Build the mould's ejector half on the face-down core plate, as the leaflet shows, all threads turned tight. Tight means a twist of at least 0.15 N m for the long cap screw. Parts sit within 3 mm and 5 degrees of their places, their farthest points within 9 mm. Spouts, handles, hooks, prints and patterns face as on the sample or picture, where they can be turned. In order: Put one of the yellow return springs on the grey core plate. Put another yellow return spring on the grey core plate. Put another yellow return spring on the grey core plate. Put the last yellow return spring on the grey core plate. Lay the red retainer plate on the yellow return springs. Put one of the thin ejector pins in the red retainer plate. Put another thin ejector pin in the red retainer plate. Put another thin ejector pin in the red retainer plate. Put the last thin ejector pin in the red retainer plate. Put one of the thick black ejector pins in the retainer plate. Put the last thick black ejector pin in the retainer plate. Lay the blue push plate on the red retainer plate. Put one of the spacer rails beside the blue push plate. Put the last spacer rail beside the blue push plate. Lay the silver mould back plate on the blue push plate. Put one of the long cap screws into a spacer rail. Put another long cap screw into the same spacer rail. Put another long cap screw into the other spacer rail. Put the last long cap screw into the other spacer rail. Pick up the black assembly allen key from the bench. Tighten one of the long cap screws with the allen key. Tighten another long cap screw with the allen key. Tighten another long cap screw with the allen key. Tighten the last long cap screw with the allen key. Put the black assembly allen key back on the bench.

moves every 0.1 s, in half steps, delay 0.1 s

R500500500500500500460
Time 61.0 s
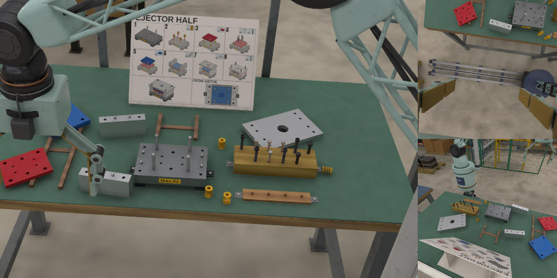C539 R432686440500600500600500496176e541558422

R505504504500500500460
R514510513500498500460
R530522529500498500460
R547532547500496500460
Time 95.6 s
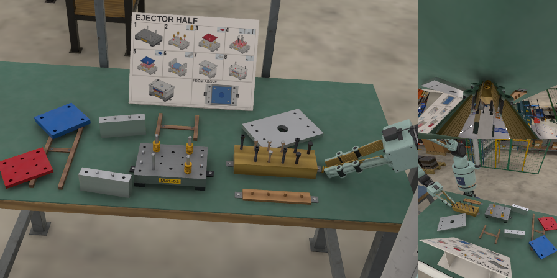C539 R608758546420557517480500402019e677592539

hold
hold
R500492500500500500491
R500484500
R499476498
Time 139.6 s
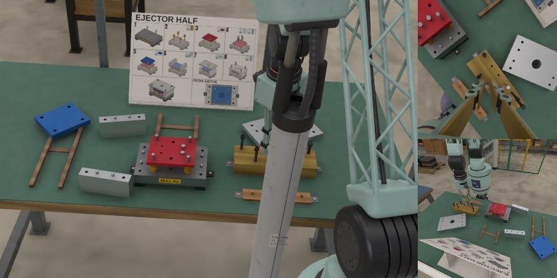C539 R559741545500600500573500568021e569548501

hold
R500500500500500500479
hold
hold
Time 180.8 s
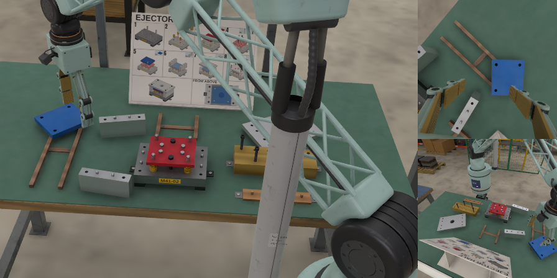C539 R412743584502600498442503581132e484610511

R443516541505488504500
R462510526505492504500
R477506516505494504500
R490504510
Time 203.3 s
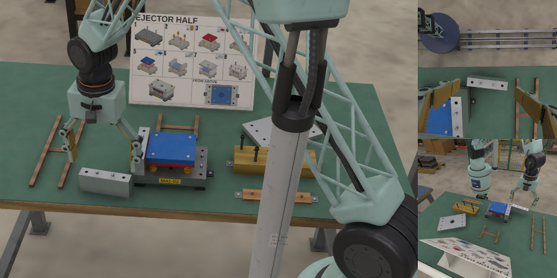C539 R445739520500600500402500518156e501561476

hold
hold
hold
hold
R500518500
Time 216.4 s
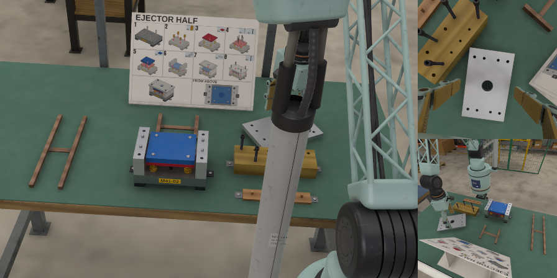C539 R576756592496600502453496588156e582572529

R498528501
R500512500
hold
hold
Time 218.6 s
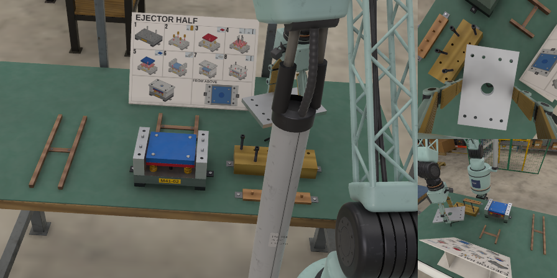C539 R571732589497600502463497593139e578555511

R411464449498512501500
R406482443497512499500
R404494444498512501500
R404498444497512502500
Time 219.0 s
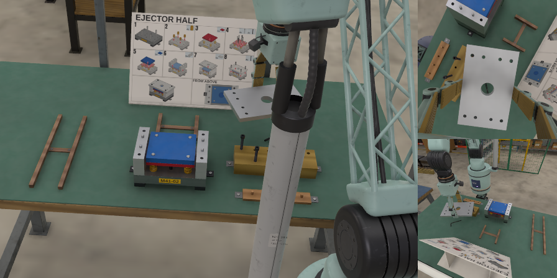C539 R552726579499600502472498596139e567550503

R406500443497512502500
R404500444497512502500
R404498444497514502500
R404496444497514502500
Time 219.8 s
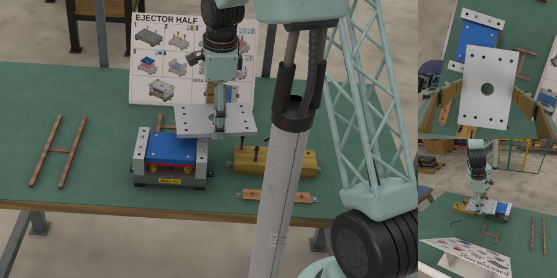C539 R513728556500600501492499600139e544548492

R410498447497512502500
R418500452498512501500
R433496460499508503500
R446496469499506503500
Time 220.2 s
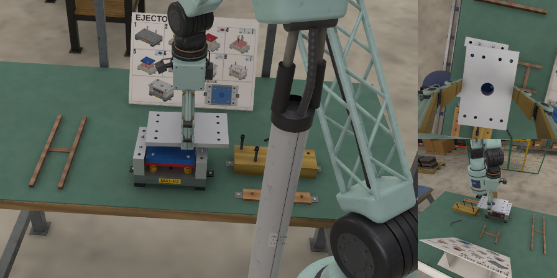C539 R496729546501600501501499600139e533549487

R466494480498504504500
R480496489
R493494495
hold
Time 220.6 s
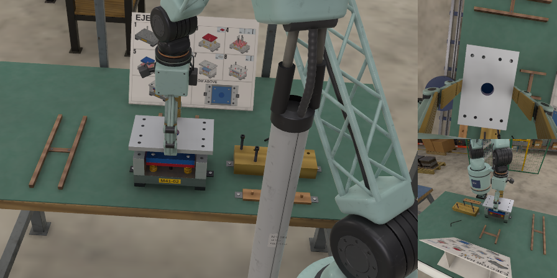C539 R489729542500600500503500600139e531549486

R500492500500502500500
hold
hold
hold
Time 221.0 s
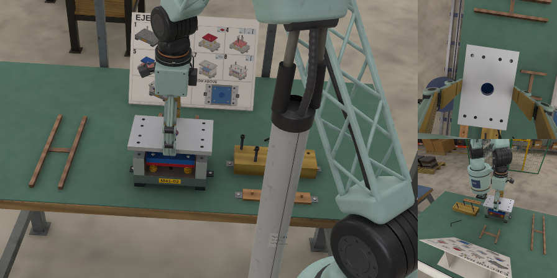C539 R489729542500600500504500600139e531549486

hold
R500508500
R501520502
R501526502
R502518499
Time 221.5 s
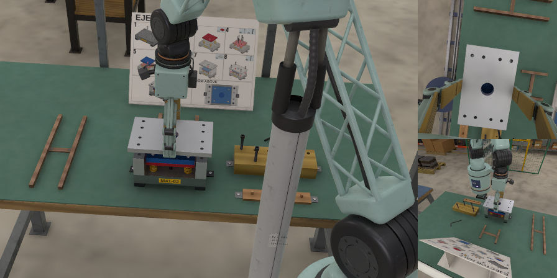C539 R489733542500600500504500600139e529552488

R502510499
R500510500
R500512500500500500500
R500510500
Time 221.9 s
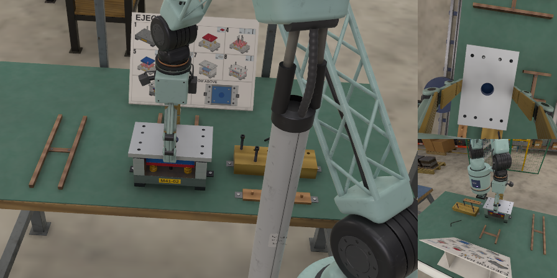C539 R489736542500600500504500600140e528553490

R500512500
R500516500
hold
hold
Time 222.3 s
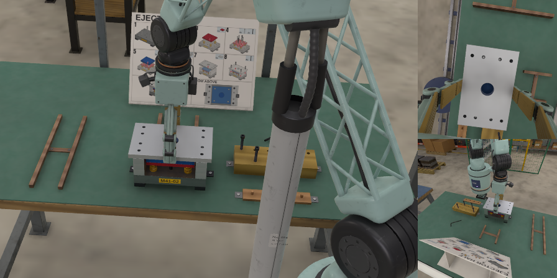C539 R489737542500600501504499600140e528553490

R500510500
R500504500
R500500500
R500496500
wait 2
R500502500500500500517
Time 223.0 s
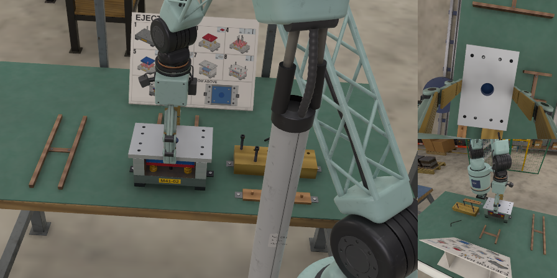C539 R489737542500600501504499600139e528553489

hold
hold
hold
hold
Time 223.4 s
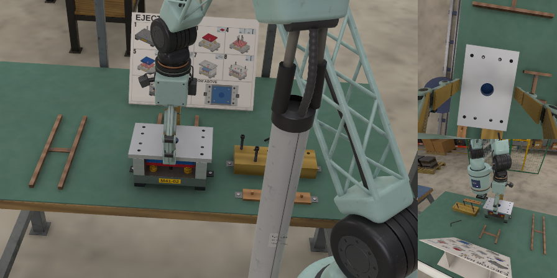C539 R489737542500600501504499600156e528553490

hold
R500494500
R500486500
R500476500
R500468500
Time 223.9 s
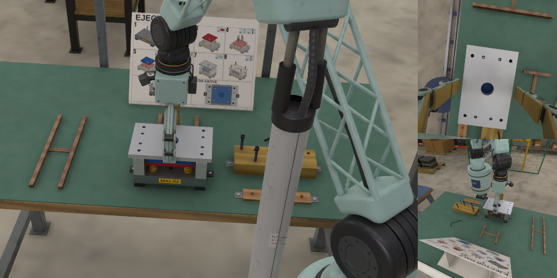C539 R489734542500600501504499600156e529552488

R500466500
R502474499
R500488500
R500496500
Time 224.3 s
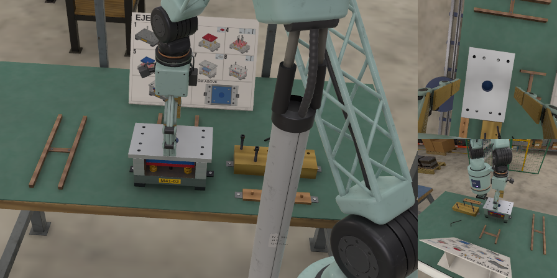C539 R489729542500600501504499600156e531549485

hold
hold
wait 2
R500488500500502500460
R505478502500506500460
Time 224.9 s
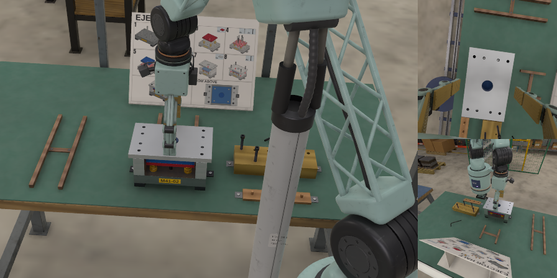C539 R489728542500600501504499600156e531549485

R522470506500512500460
R541474516500516500500
R568488523498520501460
R587500529497522499460
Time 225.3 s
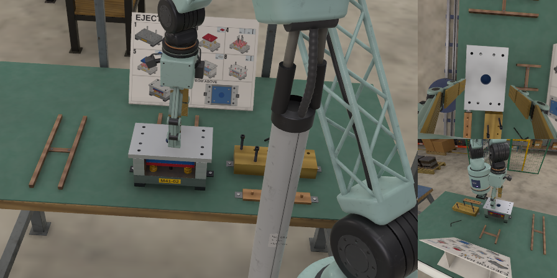C539 R497723544499600501515499599116e538545484

R599510533499526498460
R603510536501528497460
R605510535501528497460
R604510533501528497460
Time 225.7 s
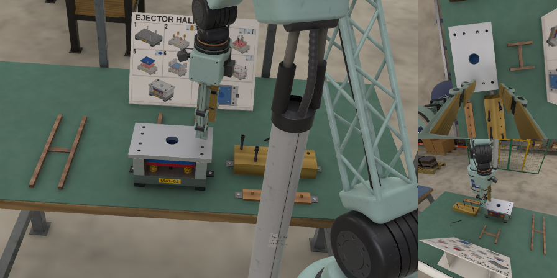C539 R518725551499600500533501594059e549545489

R596510531501526497463
R587508529501524497500
R571510524501518497500
R554512518500514496500
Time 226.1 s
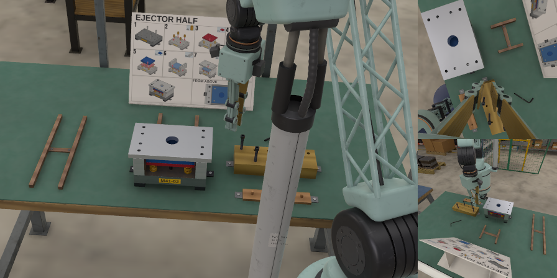C539 R536727557498600500549501587022e559545494

R531514510502510495500
R512516505502506496500
R503510501
hold
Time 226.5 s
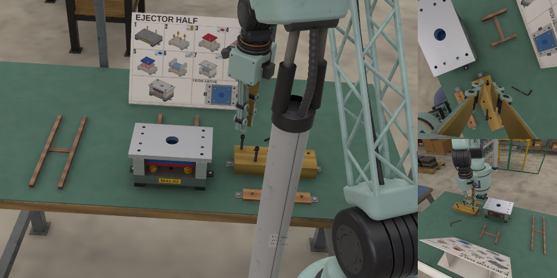C539 R540730558499600500553500585022e560546496

hold
hold
hold
R500510500
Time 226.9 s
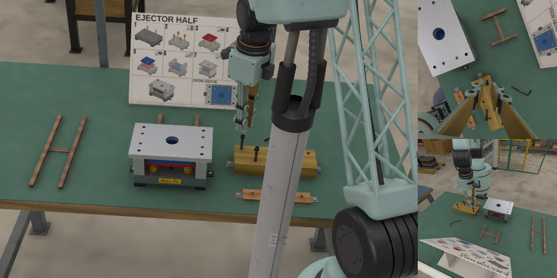C539 R540730558500600500553500585022e560546496

R500520500
R500534500
R499538498
R500532500500502500500
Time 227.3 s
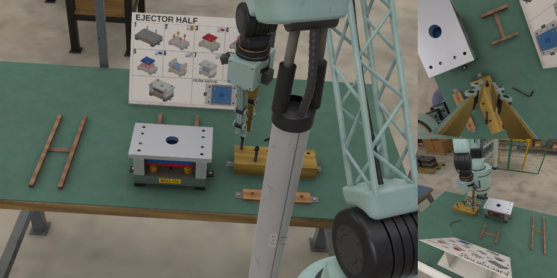C539 R540736558500600500553500585022e558550500

R500520500
R500508500500500500500
hold
hold
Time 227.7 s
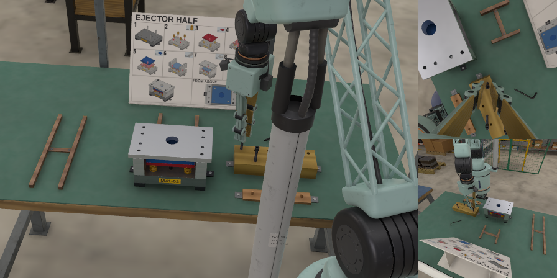C539 R540738558500600500553500585022e558551502

hold
R500500500500500500478
hold
hold
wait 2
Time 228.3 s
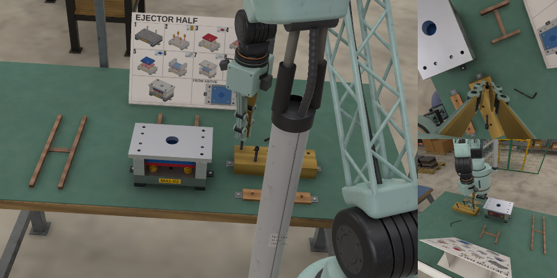C539 R540738558500600500553500585011e558551502

hold
R500496500
R500486500
R500468500
R500446500
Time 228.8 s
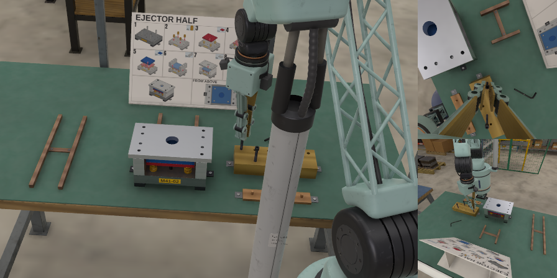C539 R540736558500600500553500585010e558549500

R497424499500494500500
R491406496500480500500
R478402490499470498500
R458406482497466499500
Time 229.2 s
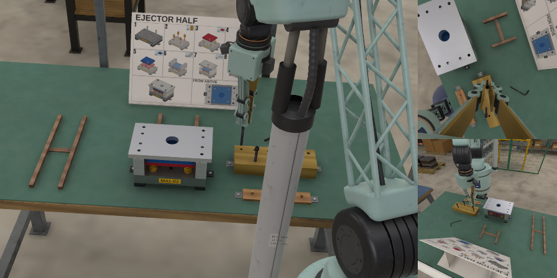C539 R538720558500600501545499589010e561540487

R436424476497464499500
R418444468497464499500
R405466462498464501500
R401482459498466501500
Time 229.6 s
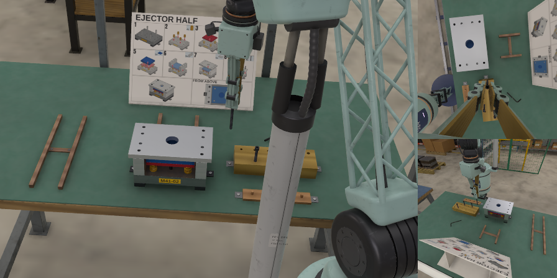C539 R525705553501600501522499597010e556536476

R398492459498466504500
R396496458498464504500
R396496458498464504500
R397496460498466504500
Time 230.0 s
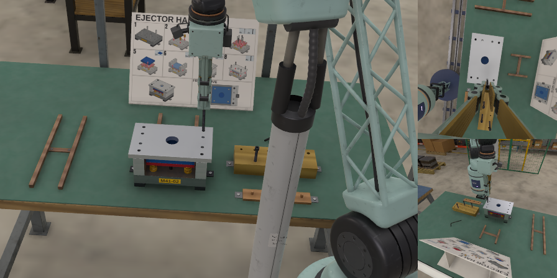C539 R505703544501600501498499600010e547536472

R398496459498466504500
R398496459498464504500
R401496459499466503500
R408498463499470503500
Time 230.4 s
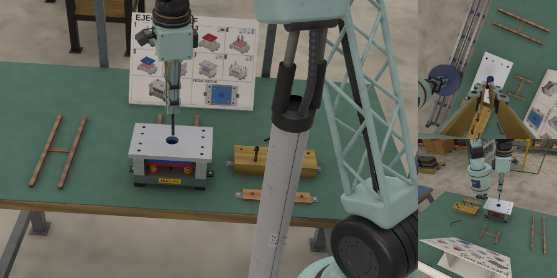C539 R484702536502600501473500596010e537538468

R419498467498474504500
R435498475498478504500
R452498481498484504500
R470500487498490504500
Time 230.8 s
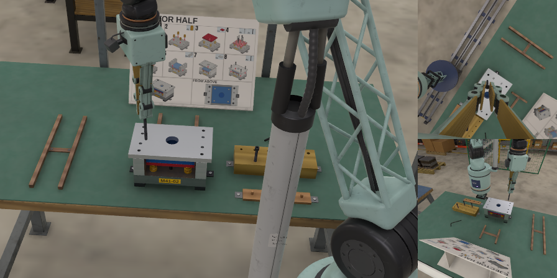C539 R469701530501600501457500590010e530539466

R483500494499494503500
hold
hold
hold
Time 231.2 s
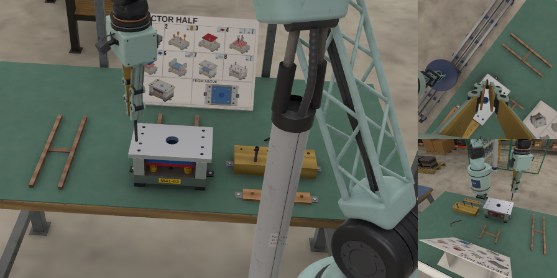C539 R466701529500600500454500589010e530540466

hold
hold
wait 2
R503514501
R505526502
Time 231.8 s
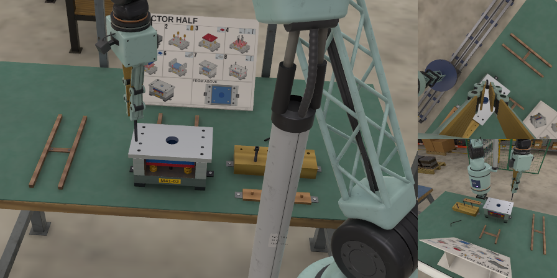C539 R466702529500600500454500589010e529540466

R507538505
R507536505
R505528502
R503518501
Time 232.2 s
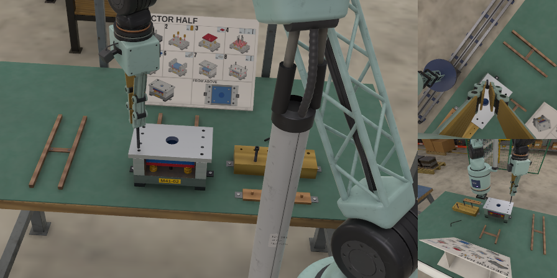C539 R467708530500600500454500589010e528542469

R500510500
R498508501
R500506500
hold
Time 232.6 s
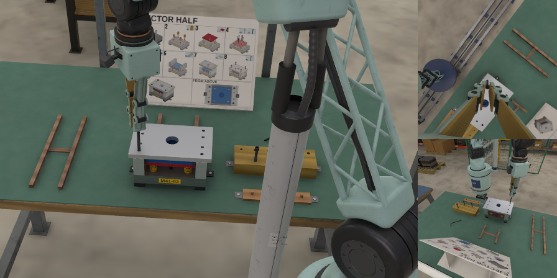C539 R467711529500600500454500589010e526543470

R500500500
hold
R500500500
R500512500
R500528500
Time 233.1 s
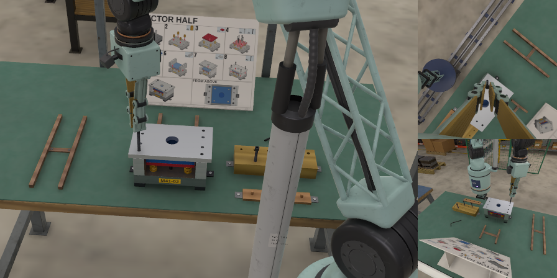C539 R467711529500600500454500589010e526543470

R500550500
R500562500
R500564500
R500554500
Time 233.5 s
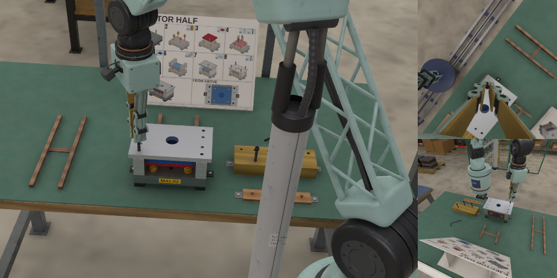C539 R467723530501600500454501589010e521548476

R500538500
R500524500501506502500
R502512499501534502500
R500506500504564502500
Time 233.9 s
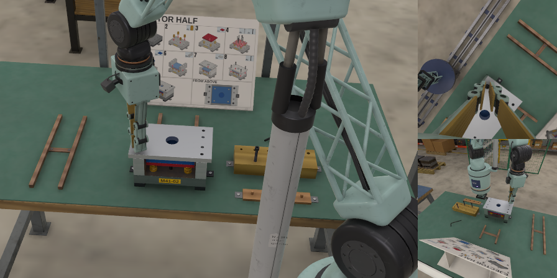C539 R467728529500600500462500592011e519551478

R500506500500584500500
R498506501497588499500
R500506500500588500500
R500504500501588502500
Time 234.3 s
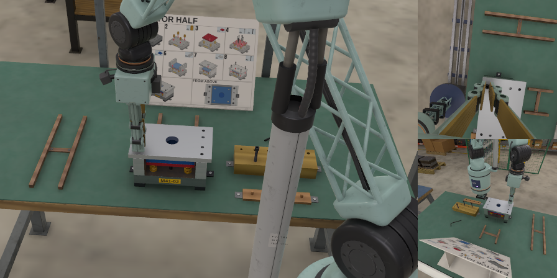C539 R467728530500600500521500598010e519551478

R500504500500588500500
R500502500498582501500
R499502498500556500500
R499502498500524500500
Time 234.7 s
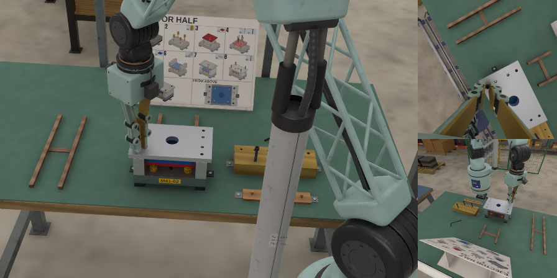C539 R467728530500600500568500573010e519551478

hold
hold
R500500500500500500500
hold
hold
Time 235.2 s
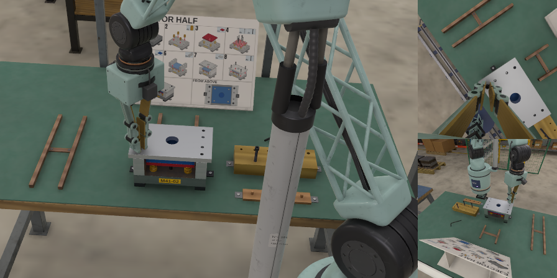C539 R467728530500600500570500572010e519551478

hold
R500500500500500500511
hold
R499502498
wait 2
